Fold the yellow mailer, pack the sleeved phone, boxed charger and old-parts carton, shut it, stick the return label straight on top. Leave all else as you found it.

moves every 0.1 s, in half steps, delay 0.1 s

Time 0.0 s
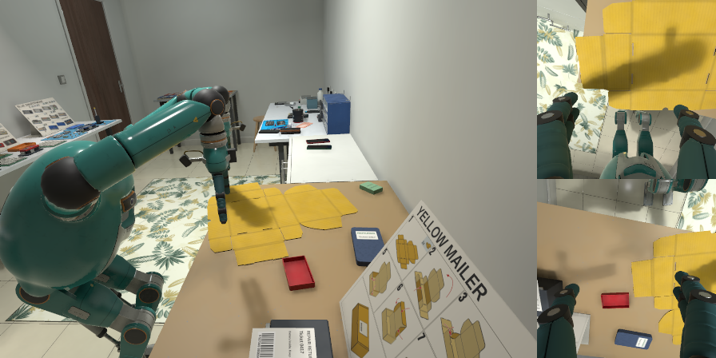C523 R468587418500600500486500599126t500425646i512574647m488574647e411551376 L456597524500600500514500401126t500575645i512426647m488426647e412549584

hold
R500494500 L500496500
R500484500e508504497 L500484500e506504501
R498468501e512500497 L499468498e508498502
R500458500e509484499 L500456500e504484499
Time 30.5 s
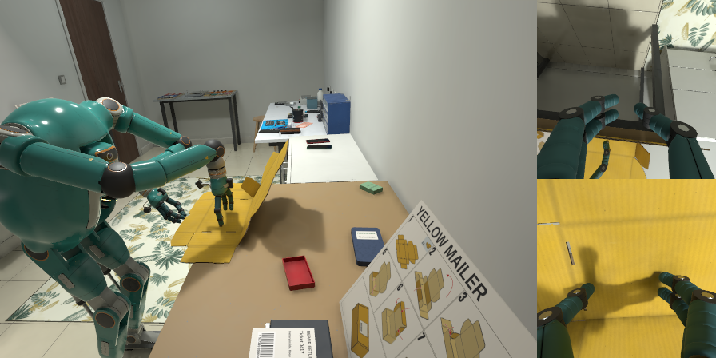C523 R455634485501600500512500599088t500447645i512552646m488551647e400574434 L403649517571570489509507599021t500519646i512482647m488482647e395599590

R493516500497498499500 Le505494497
R488516500498494501500m500502500
R483516499498492501500t500501501
R481518500498494501500
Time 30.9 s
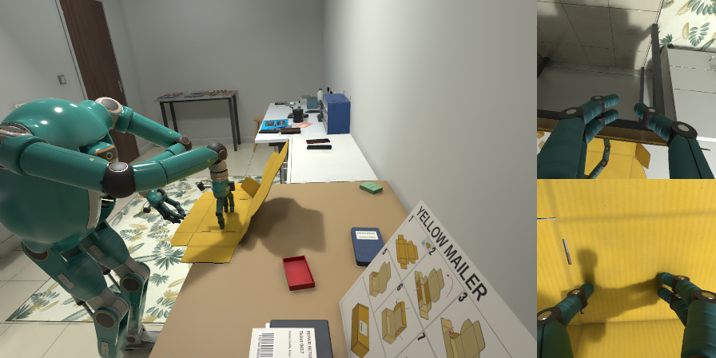C523 R455636486500600501510499600088t500446645i512552646m488551646e400574435 L403649516571570489509507599021t500519646i512482647m488482647e395598589

R483522499498496501500
R488528500t500502501m500501501
R492530498i500500501
Rt500503501
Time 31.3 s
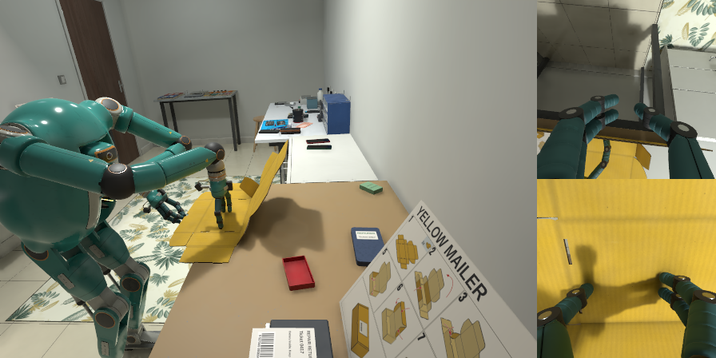C523 R453636486501600500507500600090t500445645i512552646m488552646e400575434 L403649516571570489509507599021t500519646i512482647m488482647e395598589

hold
Rt500504501
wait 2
Rt500505501 L504496499
L507494500
Rm500502500
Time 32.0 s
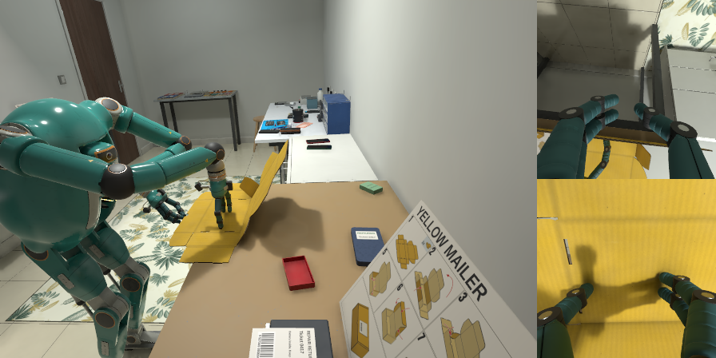C523 R453636486501600500507499600090t500445645i512552646m488552647e400575433 L403649516571570489509507599021t500519646i512482647m488482647e395598589

Rt500505501i500500501
Rt500506501
hold
L512500500
Rt500506501 L544500502501504494500
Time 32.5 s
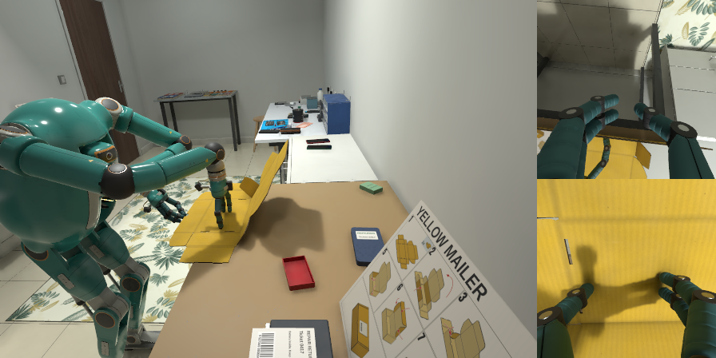C523 R453636486501600500507500600090t500446645i512553646m488552646e400575433 L404649516571570489509507599021t500519646i512482647m488482647e396598590

Ri500499501 L573494505502506489500
Rt500506501m500501501 L561466506501504490500
R492530498499500503500 L535436503501502494500e523454509
L529418500e528446506
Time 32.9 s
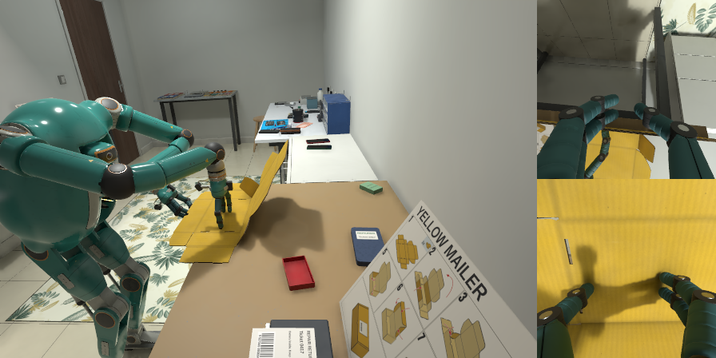C523 R453636486501600500507500600090t500446646i512553647m488553647e400575433 L415644517574566487512506599021t500519646i512482647m488482647e398592593

Rt500506501i500498501 L544416498499500503500i500500499m500501499e527438509
Rm500499500 L563430495500500514500
L577446493501500523500
L581468493501500528500
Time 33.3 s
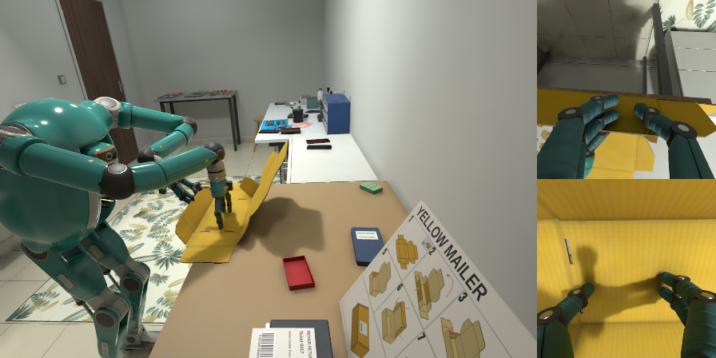C523 R453635486501600500507500600089t500446646i512553647m488553647e400575433 L424629516570571487514505599020t500519646i512482646m488482647e404579595

Ri500497501 L579490494501500531500
Rt500507501 L569512493504498531500
L557520496506498527500
Rt500507500 L532516498m500499501
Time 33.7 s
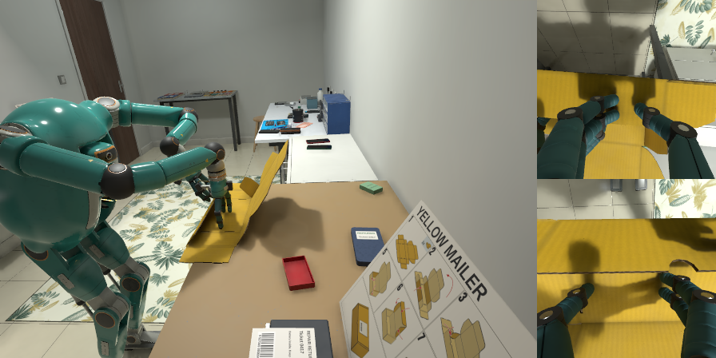C523 R453636486501600500507500600089t500446646i512553647m488553647e400575433 L438628515552585490512505599020t500519645i512482646m488483646e406569596

Rm500499500 L516508499501498504500
Ri500496500
Ri500496501
Rt500507501m500499500 L504506502498500504500m500497502
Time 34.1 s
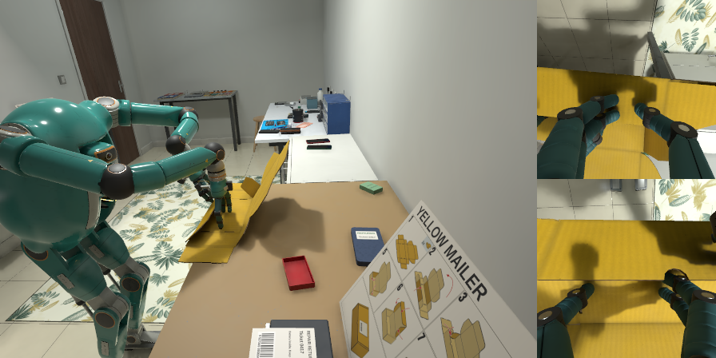C523 R453636486501600501507499600089t500447645i512553646m488553646e400575433 L440629515549587491511504599020t500519645i512482646m488484645e407568594

L484492508490504514500
L460480516479506523500e479478556
Ri500495501 L450482526475508528500
R493530500m500498501 L450492533476508530500
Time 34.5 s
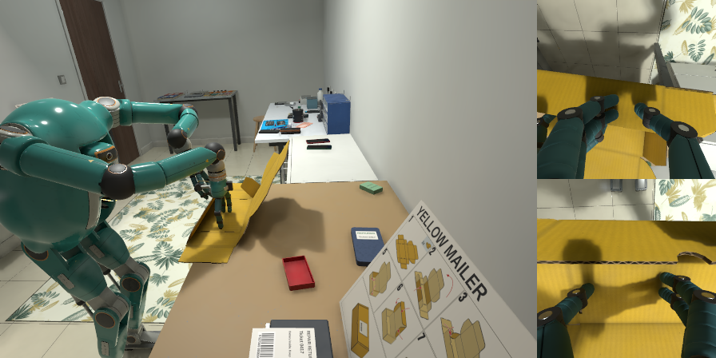C523 R453636486501600500507500600089t500447645i512553646m488553646e400575433 L434625517538590480514516598021t500519646i512482646m488481647e405566601

L454504539475508528500
Ri500495501 L458512546475508528500
L467518560475508528500m500501500
Rt500508501 L479520574475508528500m500501499
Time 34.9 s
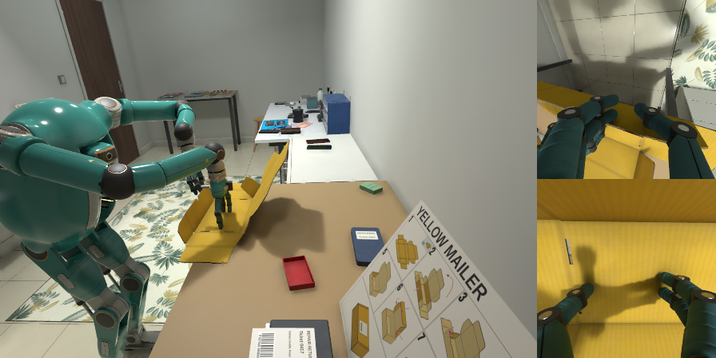C523 R453636486501600501506499600089t500446645i512552646m488552647e400575433 L423626525517591462514536592021t500519646i512482646m488481647e395563617

L496522586478508529500
L513522589481508526500
Rt500509501i500495501 L538518576486506519500
L560512552492504513500
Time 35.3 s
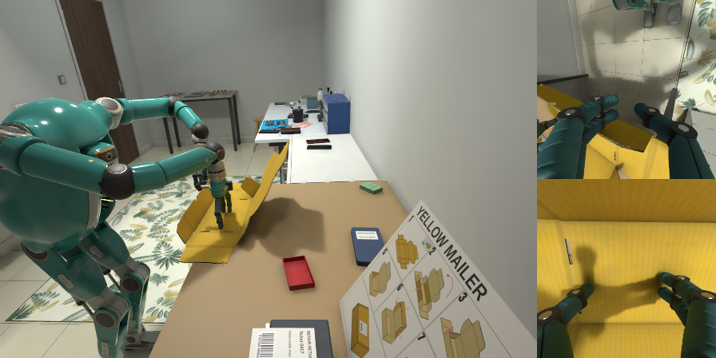C523 R453636486501600501506499600089t500446645i512552646m488552647e400575433 L423630544498585448510552585021t500519646i512482646m488482647e381560631

L580506512497504509500
L588502478501504509500
L582500449505504511500m500501500
Rm500499500 L567498430508504512500e575512413
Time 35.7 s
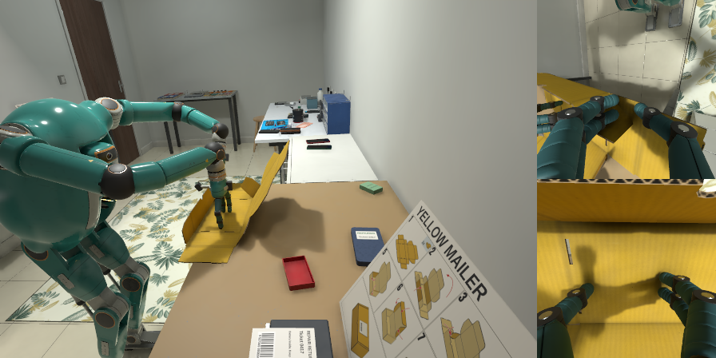C523 R453636486501600501506499600089t500446645i512552646m488552647e400575433 L440631544490583446508555583020t500519646i512482646m488482646e388566624

Rt500510501 L541498423510502508500e561500422
L513498425514500503500m500499501e542494439
L491498434514500500500i500499501e529490457
L484498458512500497500m500499500
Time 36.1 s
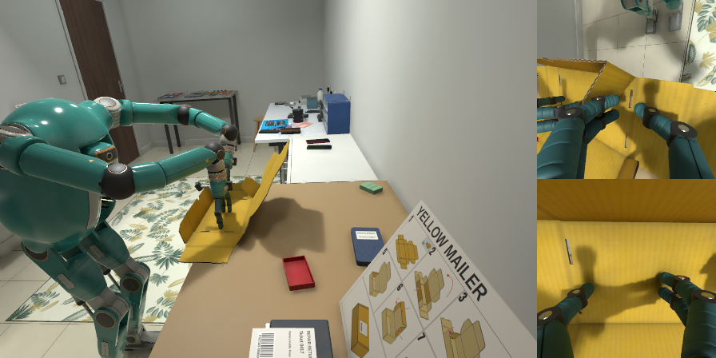C523 R453636486501600500507500600089t500446645i512552646m488552646e400575434 L446630528485587453507548587020t500519646i512483646m488482647e401567608

L499498517506498494500
Ri500494501 L516494576497496488500t500504500i500493501m500495500
L503498603490494480500t500512500i500484500m500487500
Rm500499501 L476502602486492475500i500486500m500488500
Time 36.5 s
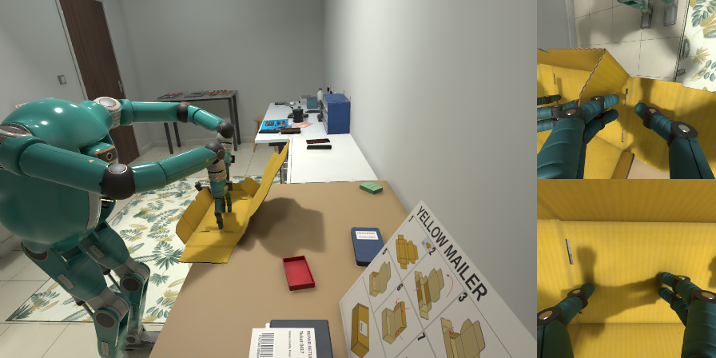C523 R453636486500600500507500600089t500446645i512553646m488552646e400575434 L446629535492589454509546588024t500521646i512480647m488480647e400565610

Rt500510501 L443506580487492477500i500492500e405472600
R492522498t500506502i500499502m500504501 L420510557491492482500
R492490498t500501502i500504502m500509501 L421526540492488481500
R493454500t500499501i500505501m500510500e506472491 L438544529492484477500
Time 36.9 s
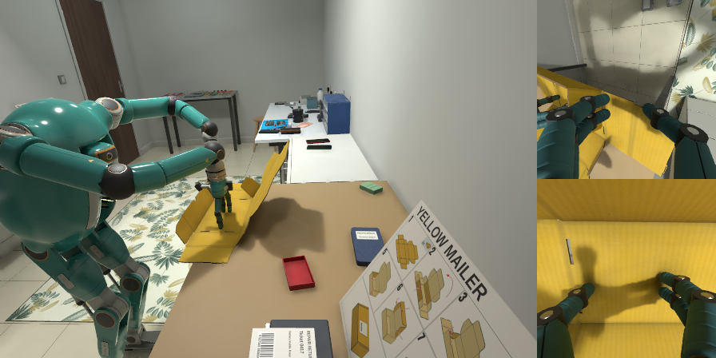C523 R453635486500600500506500600088t500448646i512553647m488554647e400575433 L434631551510584447511552585045t500531646i512469647m488470647e380560632

R500420500t500493500i500506500m500506500 L464558518491482472500
R500420500500492500500t500492499i500504499m500501499 L486568507490484471500e462542515
R498458501500462500500t500493499 L493574500490484473500e458580508
R500490500500432500500 L496568498491484475500e447598506
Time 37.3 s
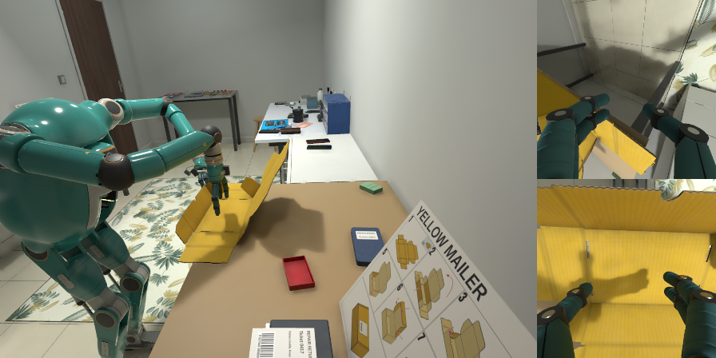C523 R452621486500600500500500600100t500442647i512559648m488561647e401568432 L427644555533576444511555582045t500531646i512469647m488469647e368561639

R500502500500416500500i500501499 L498544501495490482500e460570500
R499506498498410501500t500499499
R502500499500408500500
R498506501501408502500
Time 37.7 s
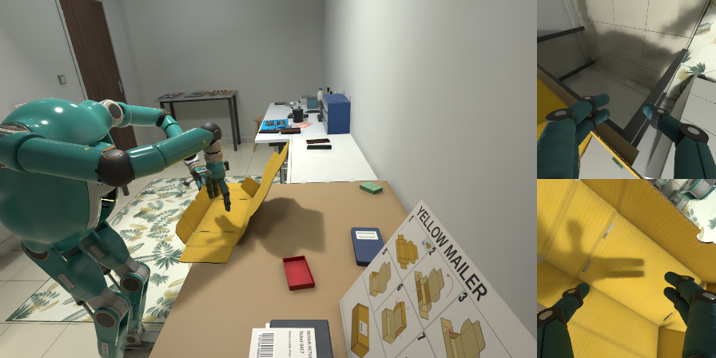C523 R452620486500600500441500581103t500439646i512560647m488560647e402565431 L427650555545570444512557581045t500531646i512469647m488469647e360575640

R500504500500408500500
R497502502500412500500
R470496512504444509500
R440492525507478522500
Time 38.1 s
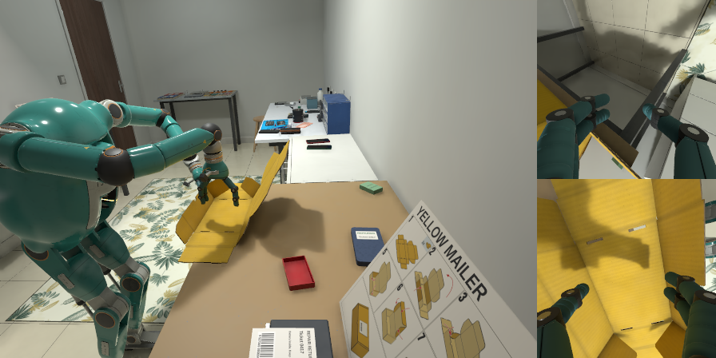C523 R451620486499600500404499528104t500439645i512560647m488560647e402564431 L427650555545570444512557581045t500531646i512469647m488469647e360575640

R429496527507496526500e500506500
R434504524505502523500
R458526513503502515500 L500502500500498500500
R482550505501500509500
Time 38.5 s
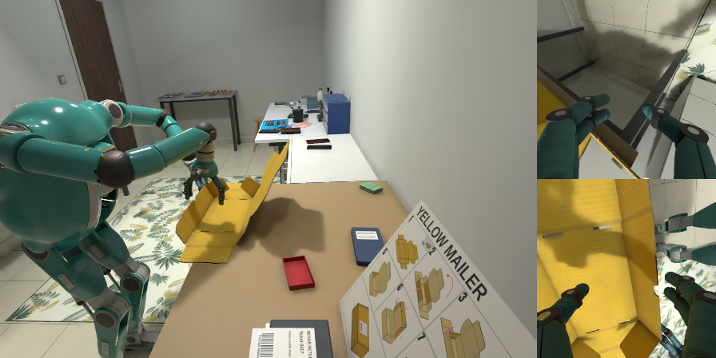C523 R437619492482598504405482524104t500439645i512560647m488560647e401565431 L427650555545570444512557581045t500531646i512469647m488469647e360575640

R496562501
R500562500
R500554500
R498542501
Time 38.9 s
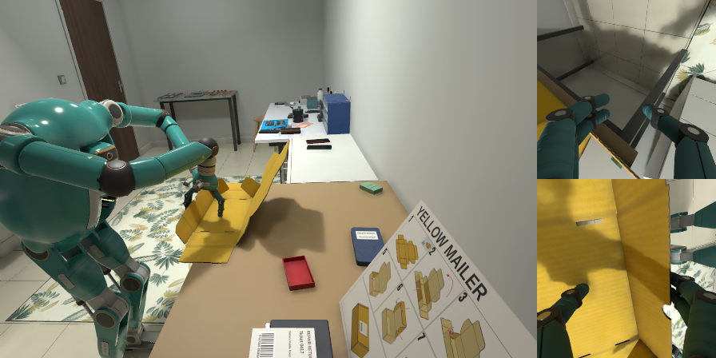C523 R435632492480598504405479524104t500439645i512560647m488560647e400572432 L427651555545570445511557581045t500531646i512469647m488469647e360576640

R496530501
R494528502t500498501
Rt500498501
hold
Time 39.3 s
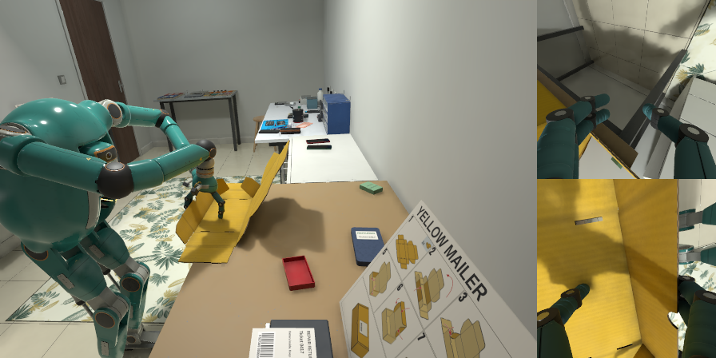C523 R436633492484599504405484525103t500440645i512560647m488560647e399573431 L427651555545570445511557581045t500531646i512469647m488469647e360576639

hold
Rt500497502
R497524499 L509502496501498494500
L522508490502492482500
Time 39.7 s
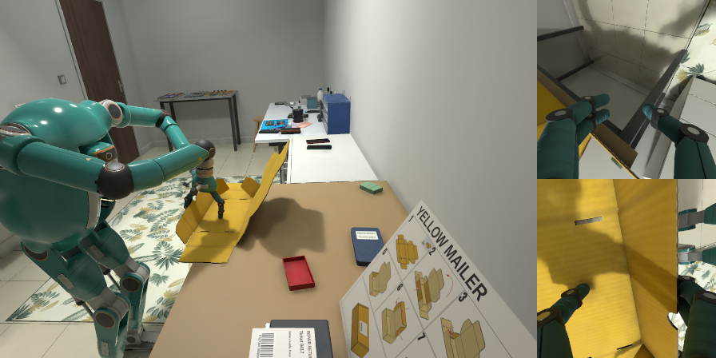C523 R435633492485599503404485525103t500440645i512560647m488560647e400573431 L427651555546570445512557582045t500531646i512469647m488469647e360576639

Rt500496501 L533510488505488471500
L541504493507484467500
Rt500496500 L543494496506484470500
Rt500496500 L537482498505486475500
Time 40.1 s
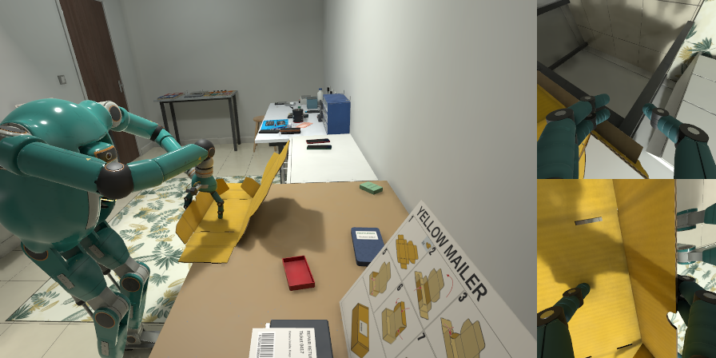C523 R435633492486599503404485525103t500440646i512560647m488560647e400573431 L434651552564560452515551585045t500531646i512469647m488469647e352592636

L527468497503492483500
Rt500495499 L516454495501500494500
L512446492502510503500
L510446489504520509500
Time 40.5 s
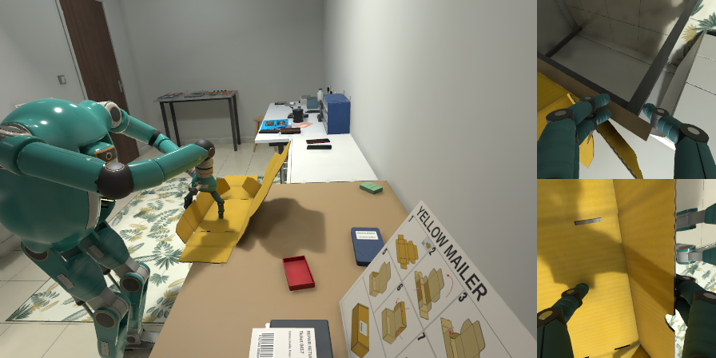C523 R436633493486599504404485525106t500437645i512560647m488560647e400573431 L439644552571555456517548586044t500531646i512469647m488471646e349598633

L509450485508528512500
Rt500501501 L510456482509532511500m500496501
Rt500502501 L511460481509534511500
L512466478509536511500m500494501
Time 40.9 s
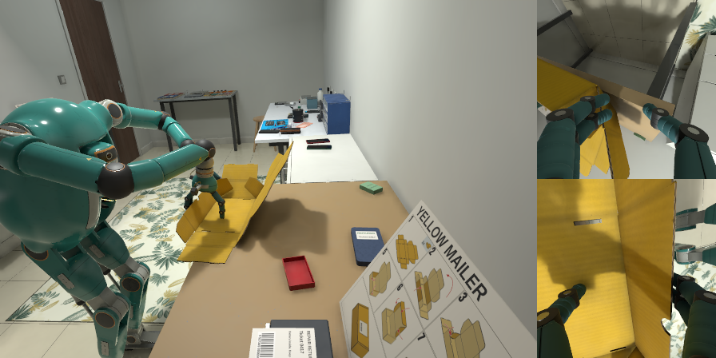C523 R436633493485599504404485525108t500435645i512560647m488560647e400573431 L439634549556563446531544584043t500531646i512469647m488473646e362578638

R497524499503504512500t500503502 L515470476509536511500
R499524503503518512500t500504502 L517474475508534512500m500494501
R500524507502528513500 L522478476504528517500m500494501e546472475
R503524508502532513500t500505502 L535478480499522524500m500494501
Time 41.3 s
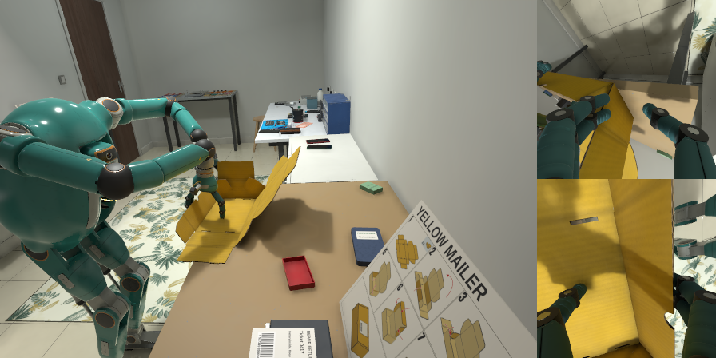C523 R436633494486599506407485533107t500436645i512560647m488560647e399574431 L441628544536571439549541577045t500531646i512469647m488470647e376561635

R502524506503532512500t500506502 L543474482497516533500m500495500
R503524505503534512500t500506502 L548470486497510535500
R503524505504534514500t500507502 L544470490498500537500
R503524505503534512500 L534470497500490536500m500499500
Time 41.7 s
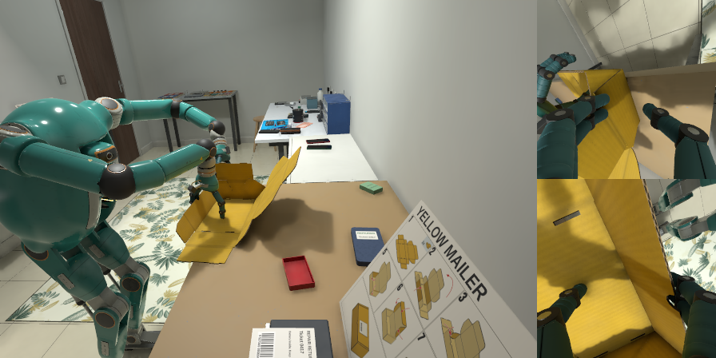C523 R438633497488599509417485553107t500436645i512560647m488561646e400575432 L450623540512575435545554571046t500531646i512469647m488467647e386562627

R502524503503536512500m500499500 L525472498500484533500
R504524502505536511500t500507501 L519472500500482533500m500501500e525482476
R505524504505536511500t500507501 L513476498501484528500
R507524503505536511500 L509488499502490513500m500502500
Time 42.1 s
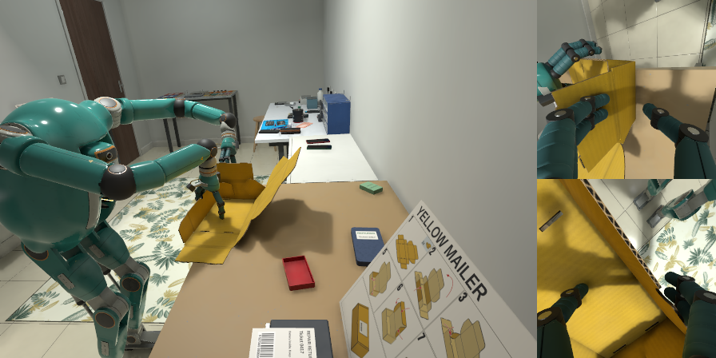C523 R440633499491599512432485572104t500439645i512560647m488560646e399575433 L454616540500577436522563575046t500531646i512469647m488467647e393560620

R505524504507530510500m500499501 L504498495501494504500
R500524500507518510500 L498496487500492507500m500502500
R496524498t500503502 L496492476501490509500
Rt500502502 L498494471
